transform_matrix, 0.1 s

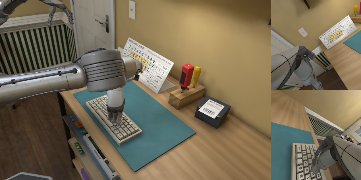R 541 -303 55, -3 -5 -100, -62 -78 5, 4, tips 17 36 122, 19 65 124, 7 47 78, -11 44 69. L 566 322 294, 0 0 -100, -100 0 0, 104, tips 9 10 133, 25 -112 135, 7 -113 135, -11 -113 131. Base. Camera 195 -836 675, 51 63 -58, 80 -60 5
right matrix: 0.782 -0.623 -0.031 0.541 -0.624 -0.780 -0.045 -0.303 0.004 0.055 -0.999 0.055; gripper: 0.004; thumb: 0.017 0.036 0.122; index: 0.019 0.065 0.124; middle: 0.007 0.047 0.078; ring: -0.011 0.044 0.069
left matrix: 0.001 -1.000 -0.002 0.566 -1.000 -0.001 0.001 0.322 -0.001 0.002 -1.000 0.294; gripper: 0.104; thumb: 0.009 0.010 0.133; index: 0.025 -0.112 0.135; middle: 0.007 -0.113 0.135; ring: -0.011 -0.113 0.131
base: 0.000 0.000 0.000

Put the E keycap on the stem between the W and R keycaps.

right matrix: 0.499 -0.865 -0.048 0.555 -0.867 -0.498 -0.023 -0.248 -0.004 0.053 -0.999 0.055; gripper: 0.002; thumb: 0.017 0.037 0.121; index: 0.019 0.064 0.123
left matrix: 0.001 -1.000 -0.003 0.567 -1.000 -0.001 -0.002 0.322 0.002 0.003 -1.000 0.294
